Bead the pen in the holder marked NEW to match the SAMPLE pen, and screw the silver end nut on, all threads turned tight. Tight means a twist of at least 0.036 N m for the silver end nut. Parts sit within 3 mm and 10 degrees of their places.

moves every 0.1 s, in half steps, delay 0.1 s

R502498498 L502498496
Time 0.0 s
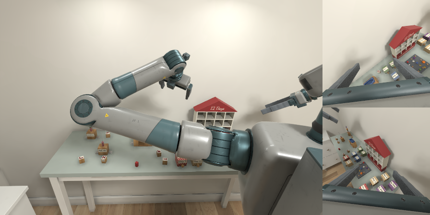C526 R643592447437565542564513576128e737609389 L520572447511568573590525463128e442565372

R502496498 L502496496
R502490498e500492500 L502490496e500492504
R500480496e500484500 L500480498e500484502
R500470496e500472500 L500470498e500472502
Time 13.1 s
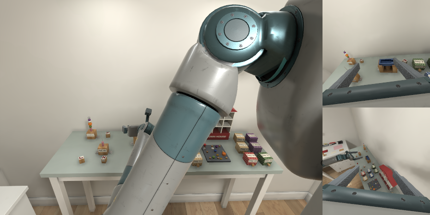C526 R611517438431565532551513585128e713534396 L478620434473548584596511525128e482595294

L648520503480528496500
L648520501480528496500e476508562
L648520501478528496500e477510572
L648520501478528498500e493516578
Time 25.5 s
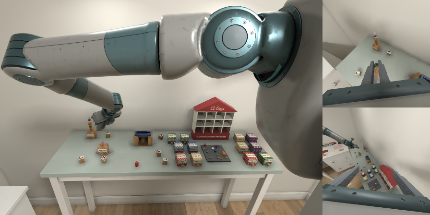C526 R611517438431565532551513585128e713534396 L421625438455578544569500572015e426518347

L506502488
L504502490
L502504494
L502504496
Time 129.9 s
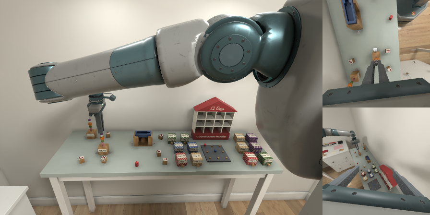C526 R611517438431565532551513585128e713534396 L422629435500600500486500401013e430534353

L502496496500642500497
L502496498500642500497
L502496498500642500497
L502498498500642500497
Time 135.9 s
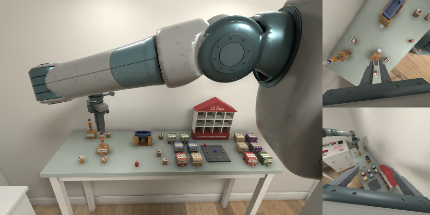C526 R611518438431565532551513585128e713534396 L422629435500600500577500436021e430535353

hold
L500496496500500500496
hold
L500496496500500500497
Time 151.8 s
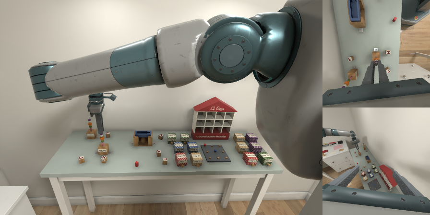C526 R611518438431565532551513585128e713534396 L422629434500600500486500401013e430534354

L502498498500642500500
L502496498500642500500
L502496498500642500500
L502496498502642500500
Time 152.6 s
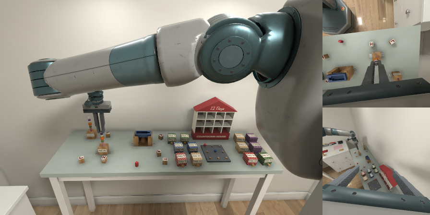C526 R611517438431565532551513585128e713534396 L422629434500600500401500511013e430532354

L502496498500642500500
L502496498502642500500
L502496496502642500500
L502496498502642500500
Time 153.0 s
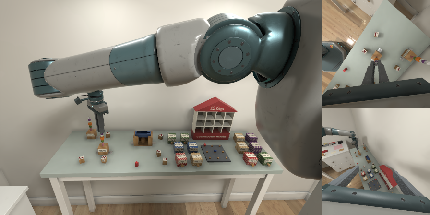C526 R611517439431565532551513585128e713534396 L422629434501600500441501580013e430531355

L502496498502642500500
L502496498502642500500
L502496498502642500500
L502498498502642500500
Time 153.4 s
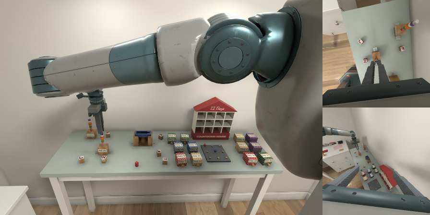C526 R611517438431565532551513585128e713534396 L422629435501600500518500598013e430531355

L502498496500642500500
L502498496500642500500
L502498496500636500500
L502498496500598500500
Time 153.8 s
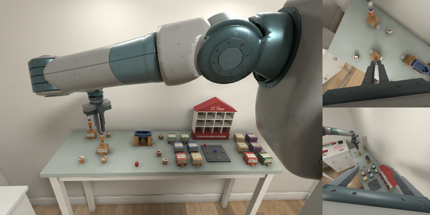C526 R611517438431565532551513585128e713534396 L422629435500600500584500554013e430530355

hold
L502496498502518500500
hold
hold
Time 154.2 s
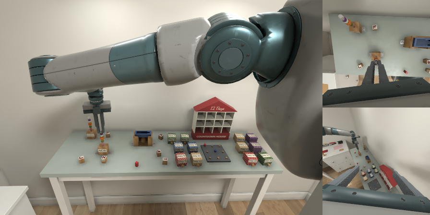C526 R611517438431565532551513585128e713534396 L422629434500600500597500523013e429530355

L502496498500500500505
hold
hold
hold
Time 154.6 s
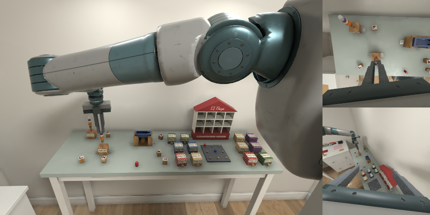C526 R611517438431565532551513585128e713534396 L422629435500600500597500523012e429530355

L502496498500500500510
L502496498500500500509
hold
L502498496
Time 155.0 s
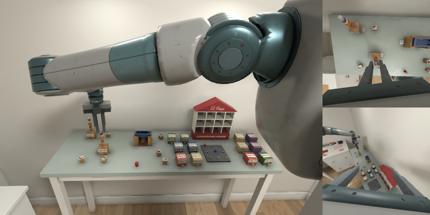C526 R611517438431565532551513585128e713534396 L422629435500600500597500523021e430530355

L502498496500476500500
L502498496500432500500
L502496498500392500500
L502498498500368500500e502502504
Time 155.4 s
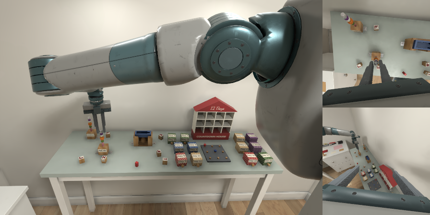C526 R611517438431565532551513585128e713534396 L422629435501600500586500551021e430531355

L502498498500362500500
L502496496500360500500
L502496496500384500500
L502496496500426502500
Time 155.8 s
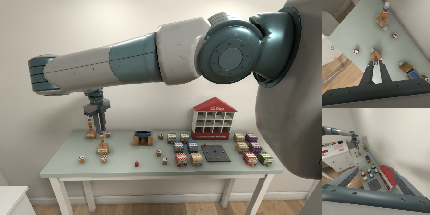C526 R611518438431565532551513585128e713534396 L422629434501600500525500597021e429530355

hold
hold
L502498498500500500495
hold
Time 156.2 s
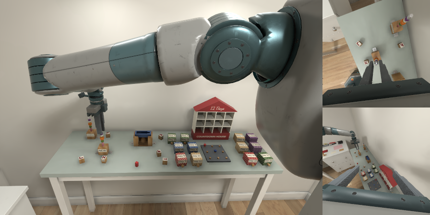C526 R611517438431565532551513585128e713534396 L422629434500600500511500599017e429530355

L502496498500500500495
hold
L502496498500500500496
hold
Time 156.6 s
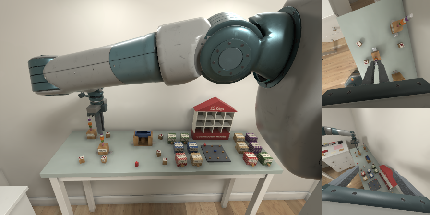C526 R611517438431565532551513585128e713534396 L422629435500600500511500599013e430530355

L502496498500524500496
L502496496502568500500
L502496496502608500500
L502496496502632500500
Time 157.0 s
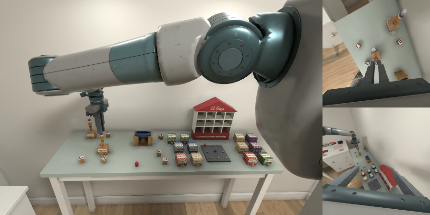C526 R611517438431565532551513585128e713534396 L422629434500600500540500592013e429530355

L502496498500638500500
L502496498500640500500
L502496500500616500500
L502496498502574500500
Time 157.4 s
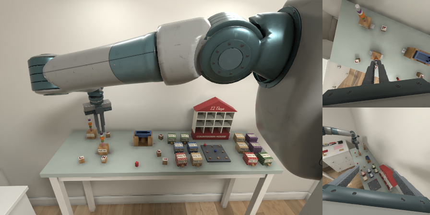C526 R611517438431565532551513585128e713534396 L422629434500600500593500537013e429530355

hold
L502496498502510500505
L502496498500502500500
hold
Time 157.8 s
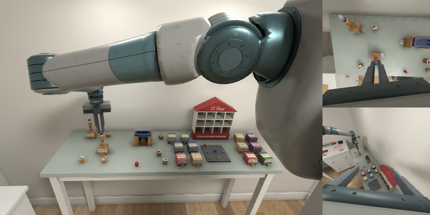C526 R611517438431565532551513585128e713534396 L422629434500600500597500523012e429529355

hold
hold
L502496498500500500522
hold
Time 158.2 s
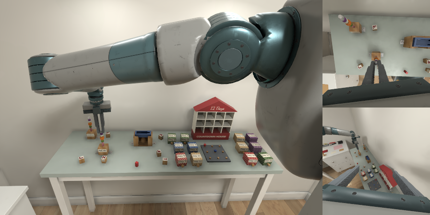C526 R611517438431565532551513585128e713534396 L422629435500600500597500524027e429529355

hold
L502498496
hold
hold
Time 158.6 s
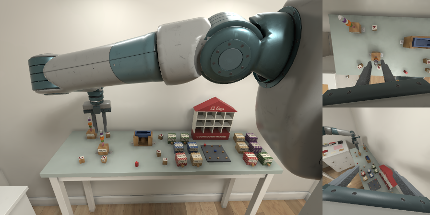C526 R611518438431565532551513585128e713534396 L422629435500600500597500524034e429530355

hold
hold
hold
hold
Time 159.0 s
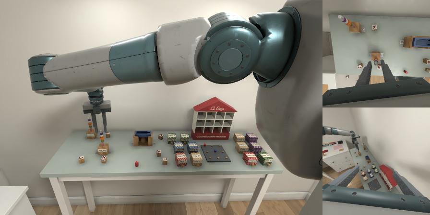C526 R611517438431565532551513585128e713534396 L422629434500600500597500524034e429530355

L502478498
L502458496
L506438494
L512432486
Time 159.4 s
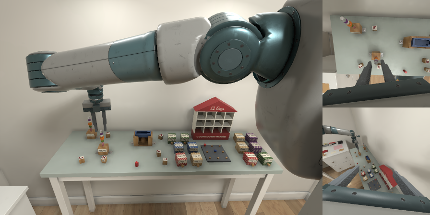C526 R611518439431565532551513585128e713534396 L423623434500600500597500524034e428526355

L520430478
L528432472
L528442472
L524456476
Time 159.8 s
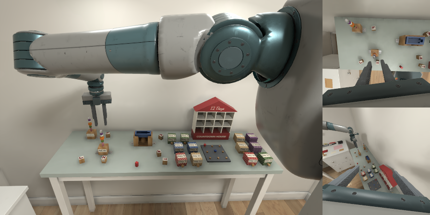C526 R611517438431565532551513585128e713534396 L426613431500600500597500524034e426513351

L516474484
hold
hold
hold
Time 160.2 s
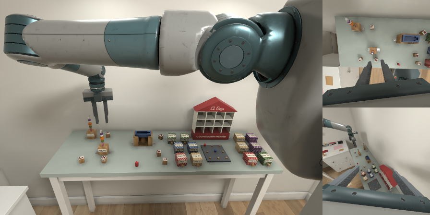C526 R611518438431565532551513585128e713534396 L428610429500600500597500524034e426509351

hold
hold
hold
hold
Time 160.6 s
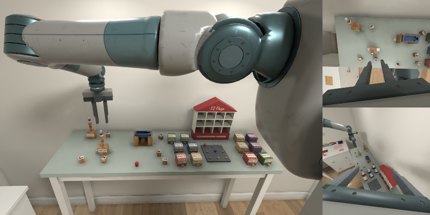C526 R611517438431565532551513585128e713534396 L428610429500600500597500524034e426509351

hold
hold
hold
hold
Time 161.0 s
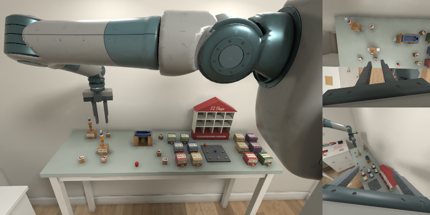C526 R611517438431565532551513585128e713534396 L428611429500600500597500524034e426509351

hold
hold
hold
hold
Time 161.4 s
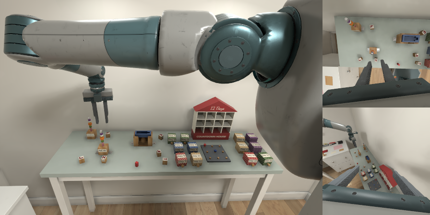C526 R611517438431565532551513585128e713534396 L428611429500600500597500524034e426509351

done
